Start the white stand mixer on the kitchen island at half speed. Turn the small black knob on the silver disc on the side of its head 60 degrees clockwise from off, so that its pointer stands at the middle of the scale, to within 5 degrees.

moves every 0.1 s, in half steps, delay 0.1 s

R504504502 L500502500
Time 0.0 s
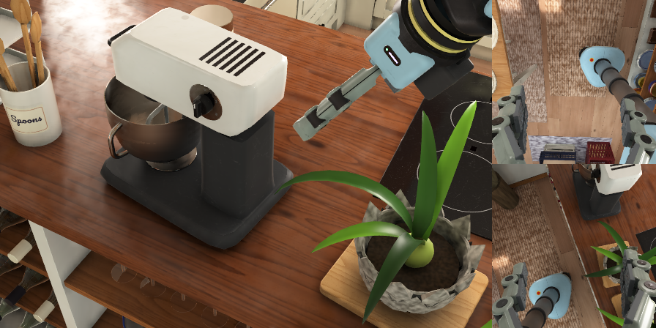C545 R525597372465586537572499570104e607588382 L442617212500600500547500588104e486535150

R500508500498498499500
R492524494488496497500
R482548482474492490500
R473574469461486483500e450548529
R470588456450484480500e434574535
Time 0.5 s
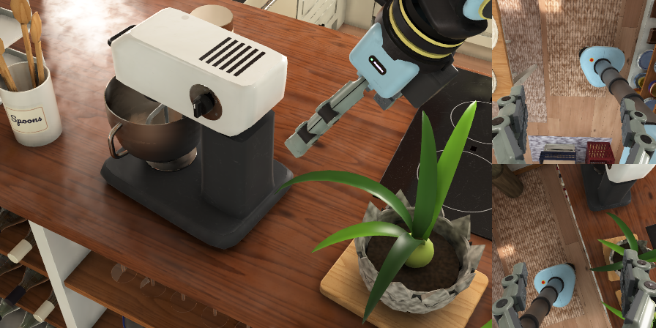C545 R522603369467591525569505572104e603591385 L442617212500600500547500588104e486535151

R474592449444484477500 L500504500
R484582450449486477500
R492564456460488482500 L501502498
R499538470476492490500 L502502496
R503516486489496495500
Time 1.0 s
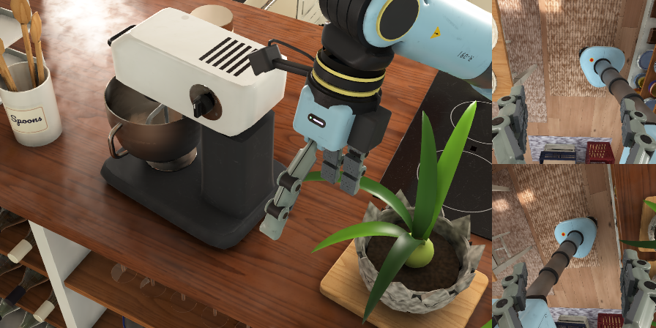C545 R516623358484597482562525575104e588612391 L441617212500600500547500588104e486535151

hold
hold
hold
hold
hold
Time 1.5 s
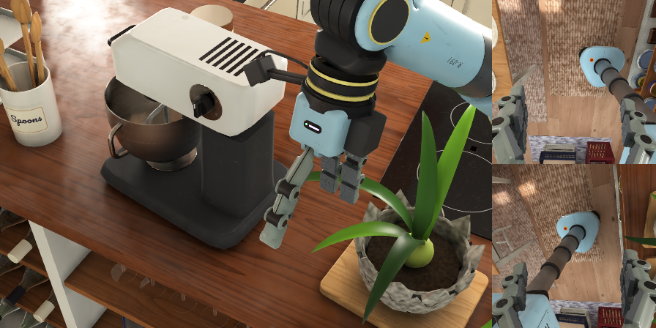C545 R516624357485597479561526575104e585616391 L441617212500600500547500588104e486535150

R504504500
R504506500
hold
hold
hold
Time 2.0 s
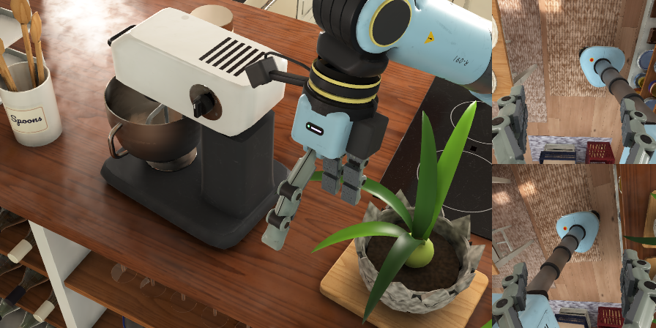C545 R517624357485597479561525575104e588613390 L442617212500600500547500588104e486535150

hold
R492490503491500505500
R483478503481500506500
R474466503471500510500
R465462503463498511500
R465460503460496509500
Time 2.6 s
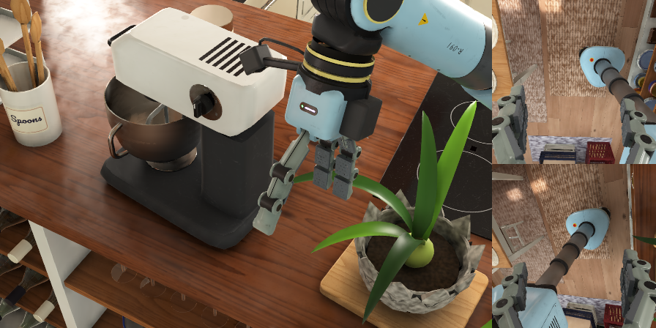C545 R514620357482594471560534572104e586615391 L442617212500600500547500588104e486535150

R467460499460494509500
R469464500462492510500
R471466499462492510500
R473468500461490508500
R475470501461490508500
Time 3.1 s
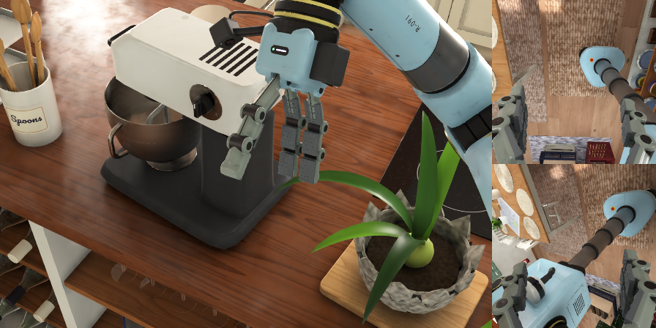C545 R505609358476574437552564557104e574625391 L442617212500600500547500588104e486535150

R475472501462488506500
R475474501462488506500
R478476500460488505500
R479478503460488505500
R480478504462488504500
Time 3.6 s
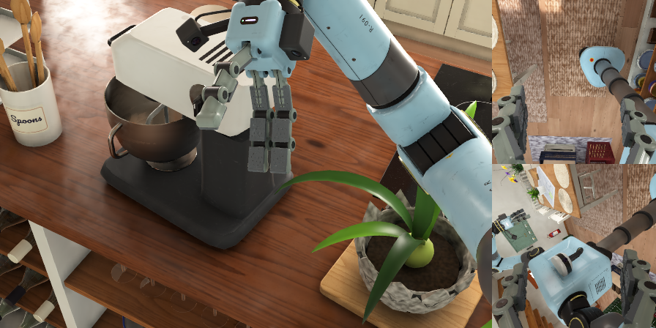C545 R498601358481547414543583535104e561633388 L442617212500600500547500588104e486535150

R480480504462488504500
R481482506462486504500
R481484506461486503500
R482486509461486503500
R484488510461484503500
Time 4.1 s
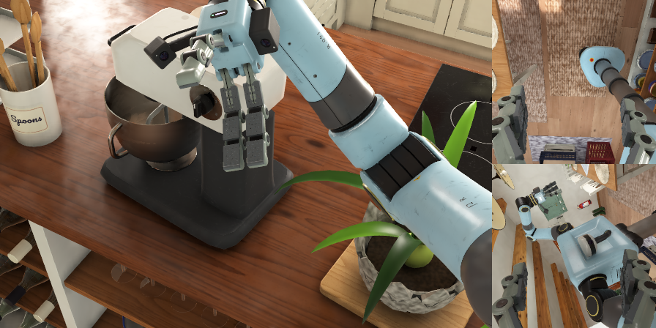C545 R493596360491514401537592510104e550640384 L442617212500600500547500588104e486535150

R486490511462484504500
R486492511463484502500
R487494514463484502500
R486494515462484504500
R487496518462484504500
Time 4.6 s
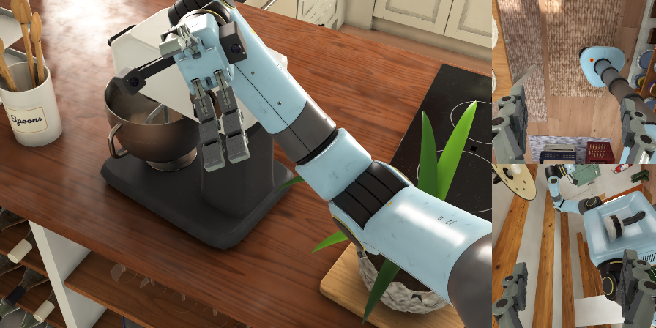C545 R490593363504483401536592486104e540647378 L442617212500600500547500588104e486535150

R489498519463482502487
R490502520463482502500
R489504522463482502474
R490506524462482504500
R492508525462482504480
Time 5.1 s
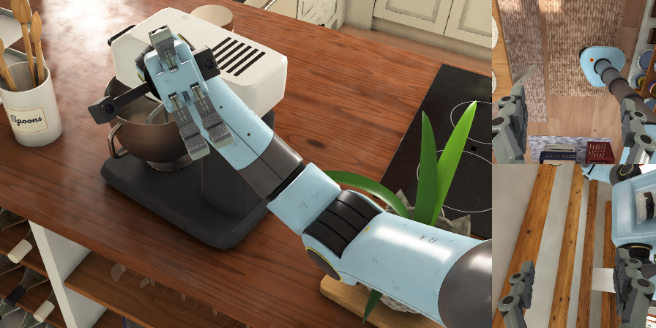C545 R486592368520450416538583460085e532652370 L442617212500600500547500588104e486535150

R493512528462482504500
R493514528464482505480
R494516530463480507500
R496518531463480507500
R495522533463482507500
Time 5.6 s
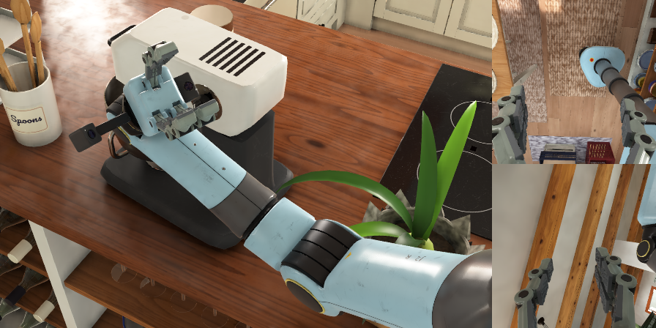C545 R484595376535427441543568441052e525657362 L442617212500600500547500588104e486535150

R496524536465482507500
R498528537464482509500
R498530537464480509500
R497534538463480511500
R496536540465482512500
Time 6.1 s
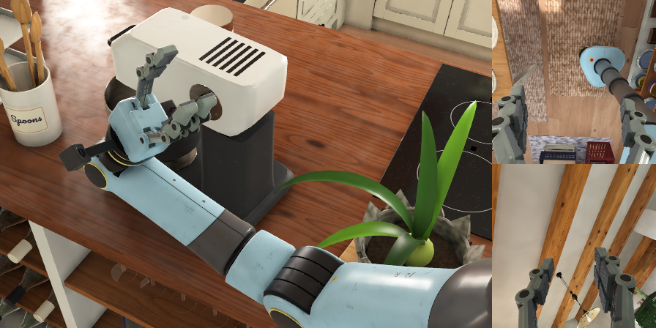C545 R483601385547416473550551430052e520660354 L442617212500600500547500588104e486535150

R498540541465482512500
R498542541464482514500
R499546542464482514500
R498548541464482514500
R497550543465484516500
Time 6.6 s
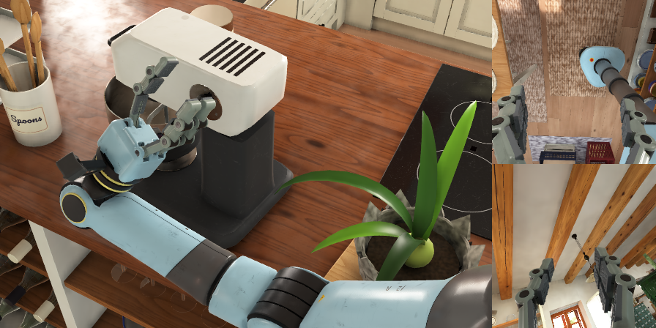C545 R482611395558419507556534425052e516661347 L442617212500600500547500588104e486535150

R496552545465484516500
R496554545465484516500
R496558545464484518500
R493560546464484518500
R491562547464484518500
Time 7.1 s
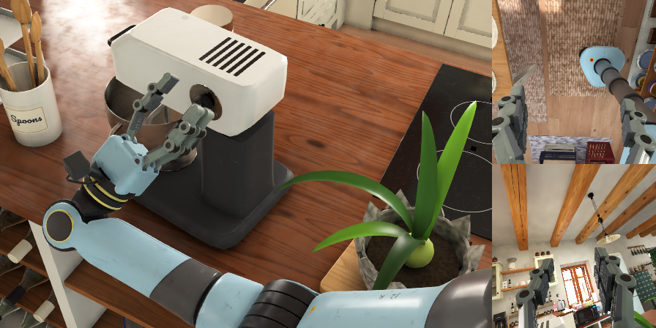C545 R481623405565432536563520425052e512660343 L442617212500600500547500588104e486535150

R491564547466484519500
R488564548465484521500
R487564549465484521500
R484564550466484519500
R482566551466484519500
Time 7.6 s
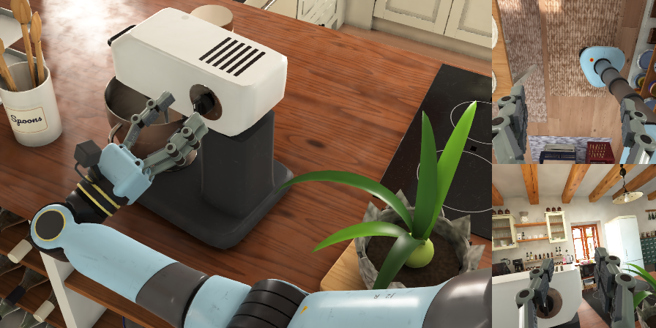C545 R479641418567462563571508430052e509658342 L442617212500600500547500588104e486535150

R479566552466484519500
R478562549469484518500
R480556546472484517500
R484542537478488514500
R489532528484490510500
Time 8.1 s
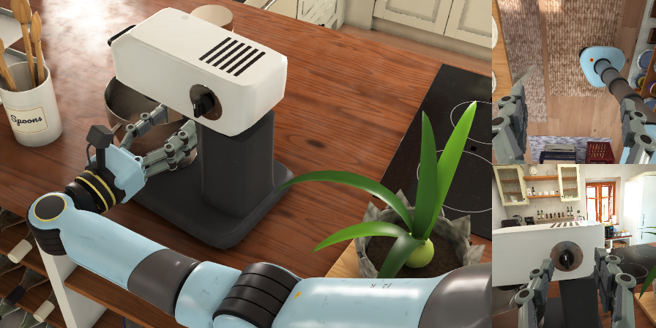C545 R474657430562491578578502438052e506654345 L441617212500600500547500588104e486535150

R493518514491494505500
hold
R499500502
hold
R503502504500500500482
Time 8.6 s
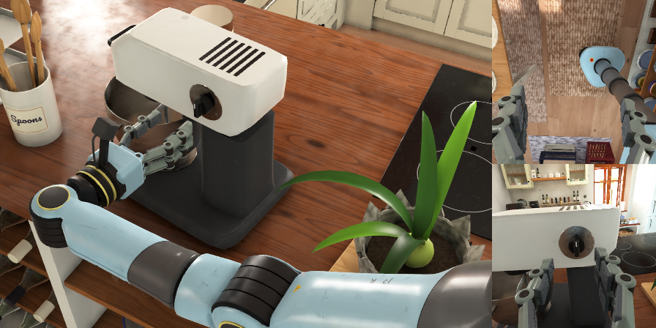C545 R472661434559500581581500441052e506652346 L442617212500600500547500588104e486535150

R514502513
R527502527500502500500
R534502535
R532504535
R525504530
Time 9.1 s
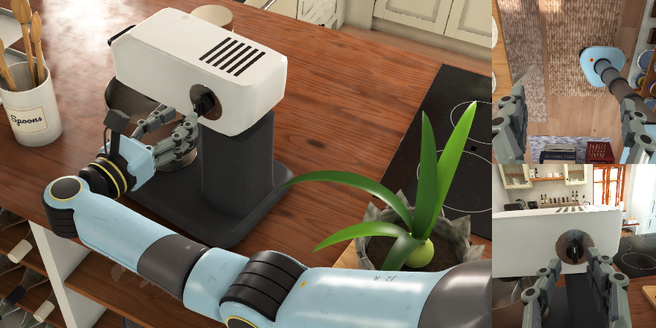C545 R477661438560500580580500440034e509653349 L442617212500600500547500588104e486535150

R518502522
R511502514
R506502510
hold
hold
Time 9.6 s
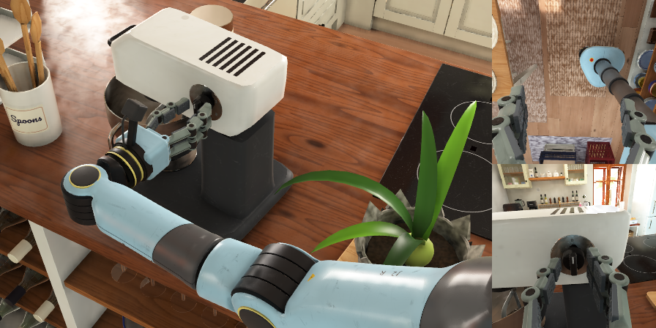C545 R481661444560500580580500440034e511654352 L442617212500600500547500588104e486535150

R500502500500500500466
hold
hold
hold
hold
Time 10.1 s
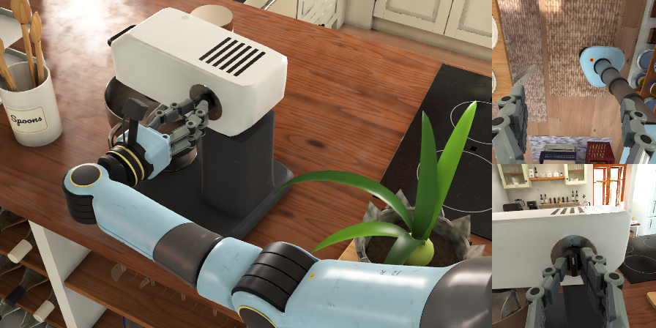C545 R481661444560500580580500440012e511654352 L442617212500600500547500588104e486535150

hold
R500502500501500503500
R500502500507500512500
R500502500517500524500
R500502500528502538500
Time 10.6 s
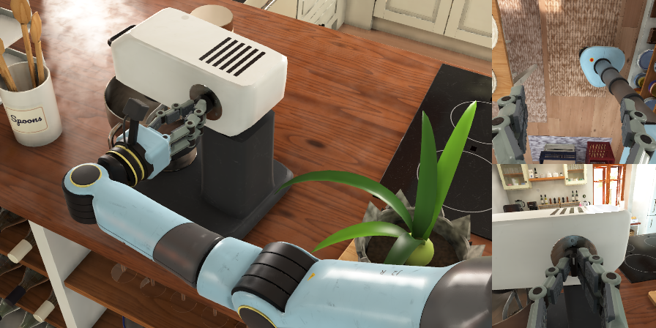C545 R481661444560500580580504441010e511654352 L442617212500600500547500588104e486535150

R500502500535502551500
R500502500543500559500
R500502500547500563500
R500502500545500562500
R500502500543500557500
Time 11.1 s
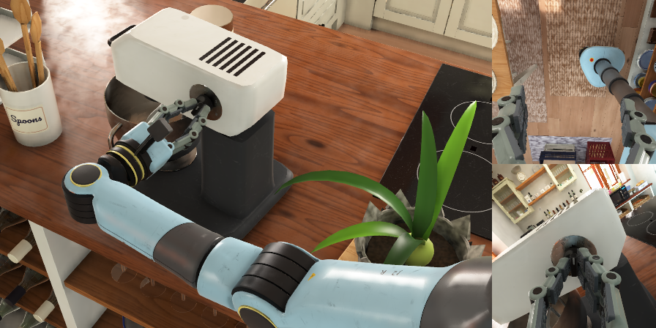C545 R481661444560500580566556450010e511654352 L442617212500600500547500588104e486535150

R500500500534500545500
R500500500524502532500
R499500502514502518500
R497500501505500507500
hold
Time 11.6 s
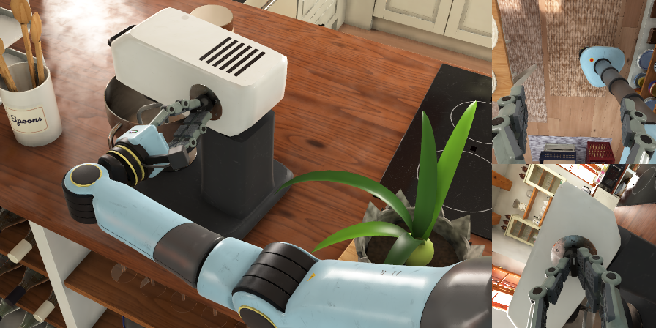C545 R481661444560501580540586469010e511654352 L442617212500600500547500588104e486535150

hold
hold
hold
hold
hold
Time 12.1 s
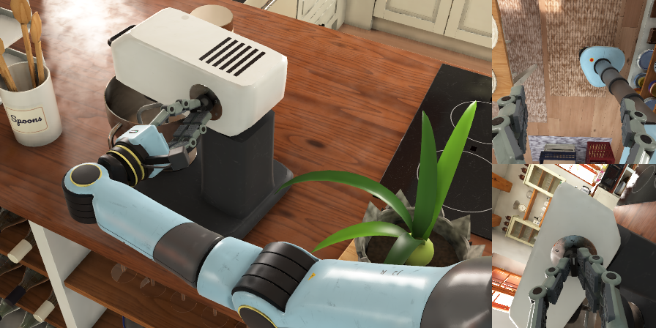C545 R481661444560501580540587470010e511654352 L442617212500600500547500588104e486535150

hold
hold
R497500501500500500516
hold
hold
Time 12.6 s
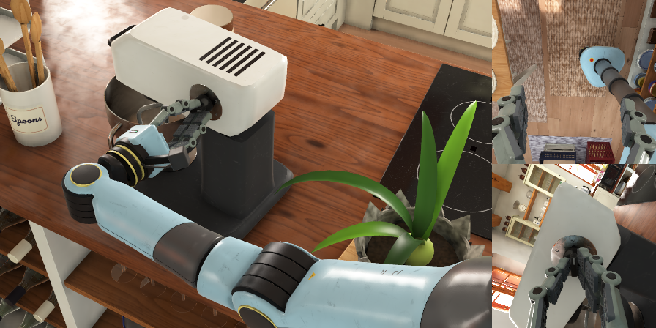C545 R481661444560501580540587470010e511654352 L442617212500600500547500588104e486535150

hold
R497504492501500498519
R486502478
R472502462500500500528
R459500447
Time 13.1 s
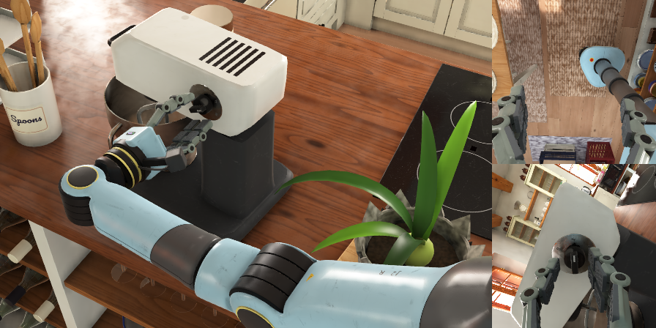C545 R480661443560500580540587470038e510654351 L442617212500600500547500588104e486535150

R455502438500500500516
R457502441
R466502455
R476502468
R486502482
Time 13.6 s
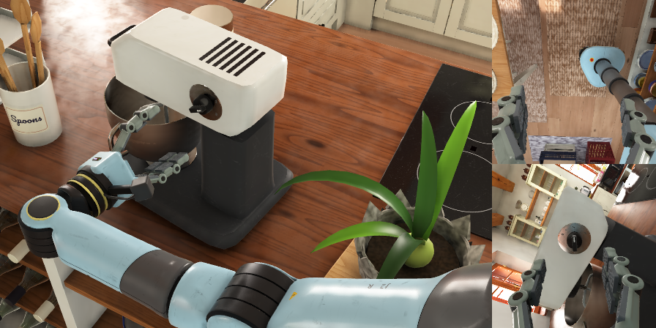C545 R469661428560500580540587470070e504652343 L441617212500600500547500588104e486535150

R495502493
hold
hold
hold
hold
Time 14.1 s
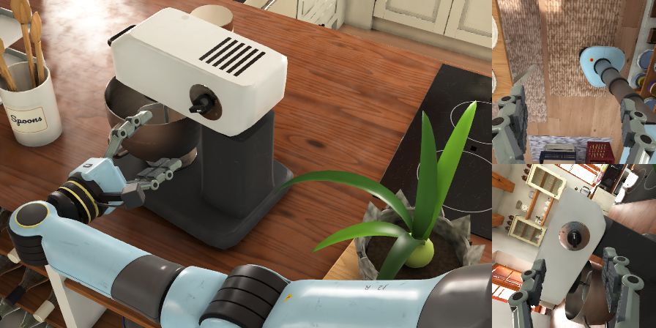C545 R468661426560500580540587470070e503651342 L442617212500600500547500588104e486535150

hold
R497502501
hold
hold
hold
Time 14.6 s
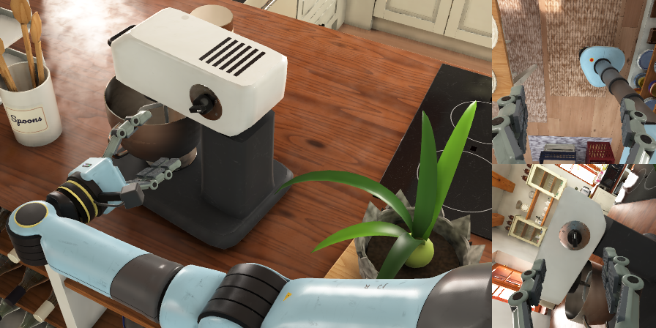C545 R467661426560500580540587470070e502651342 L442617212500600500547500588104e486535150

hold
hold
hold
hold
hold
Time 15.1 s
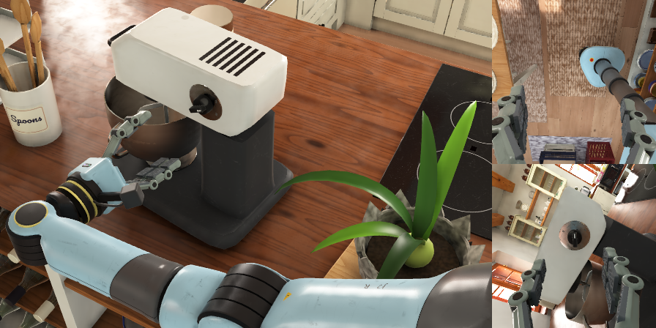C545 R467661426560500580540587470070e502651342 L442617212500600500547500588104e486535150

hold
hold
hold
hold
hold
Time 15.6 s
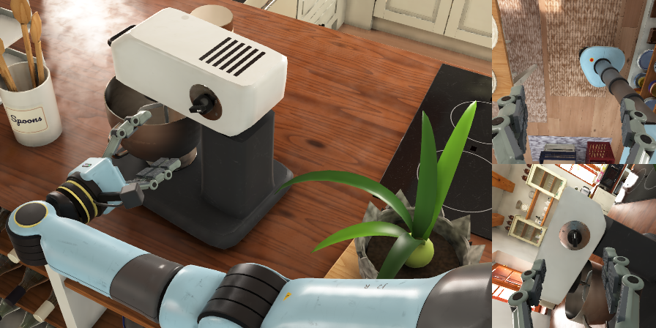C545 R467661426560500580540587470070e502651342 L442617212500600500547500588104e486535150

hold
hold
hold
hold
hold
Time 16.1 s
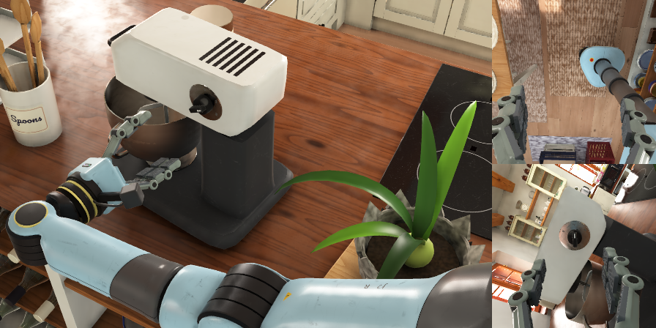C545 R467661426560500580540587470070e502651342 L442617212500600500547500588104e486535150

hold
hold
hold
hold
hold
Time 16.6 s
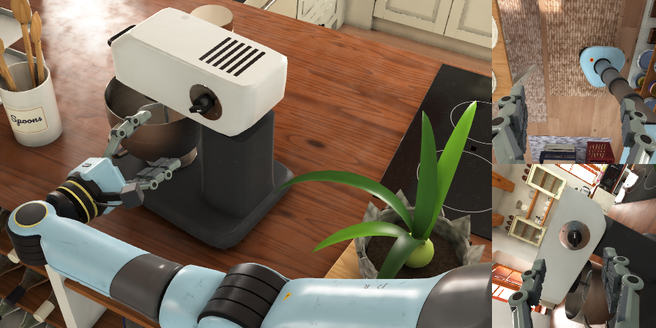C545 R467661426560500580540587470070e502651342 L442617212500600500547500588104e486535150

hold
hold
hold
hold
hold
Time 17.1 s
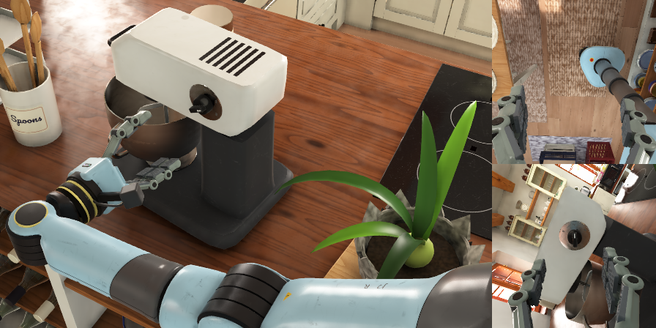C545 R467661426560500580540587470070e502651342 L442617212500600500547500588104e486535150

hold
hold
hold
hold
hold
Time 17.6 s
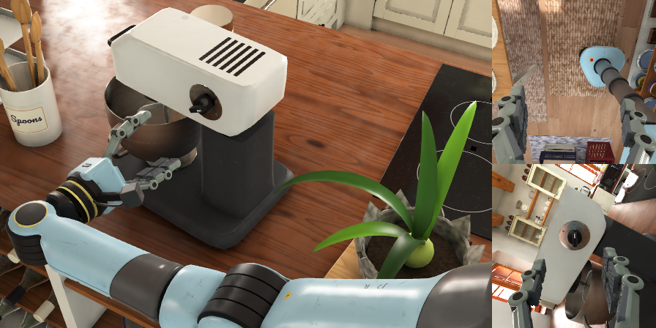C545 R467661426560500580540587470070e502651342 L442617212500600500547500588104e486535150

hold
hold
hold
hold
hold
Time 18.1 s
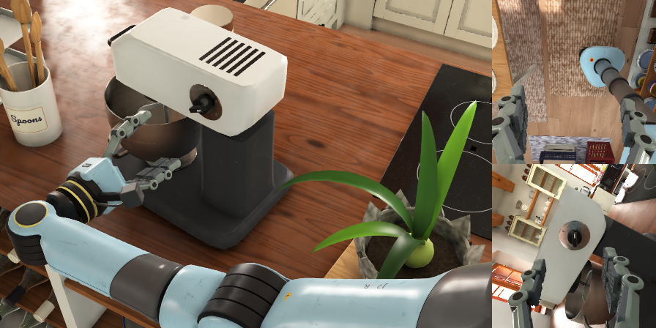C545 R467661426560500580540587470070e502651342 L442617212500600500547500588104e486535150

hold
hold
hold
hold
hold
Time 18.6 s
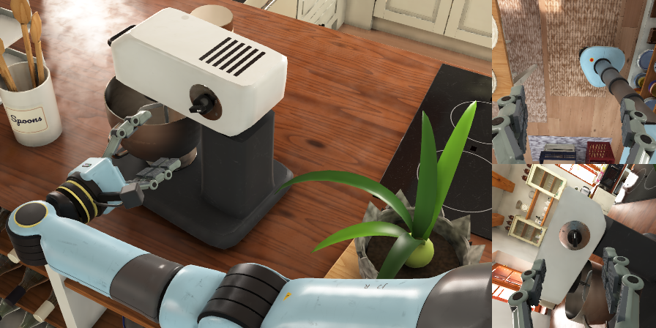C545 R467661426560500580540587470070e502651342 L442617212500600500547500588104e486535150

hold
hold
hold
hold
hold
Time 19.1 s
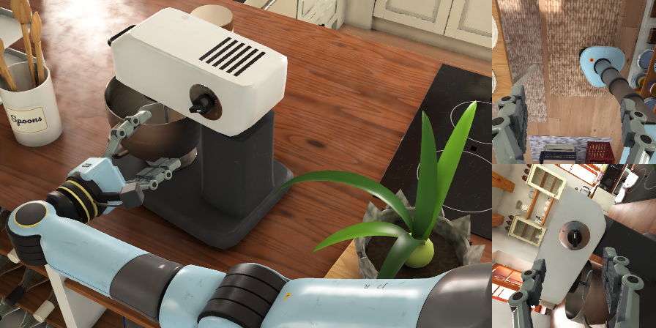C545 R467661426560500580540587470070e502651342 L442617212500600500547500588104e486535150

hold
hold
hold
hold
hold
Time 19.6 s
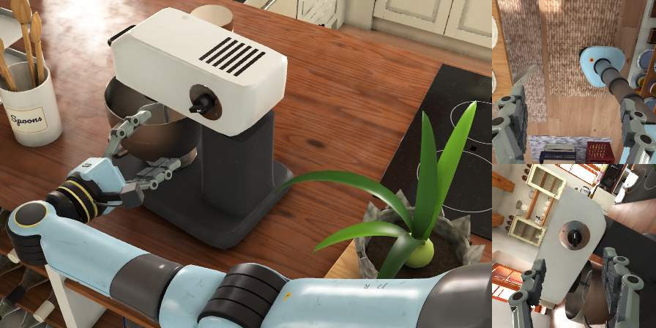C545 R467661426560500580540587470070e502651342 L442617212500600500547500588104e486535150

hold
hold
hold
hold
hold
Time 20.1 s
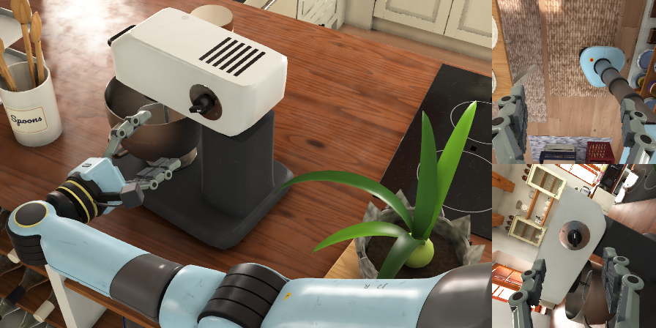C545 R467661426560500580540587470070e502651342 L442617212500600500547500588104e486535150

done
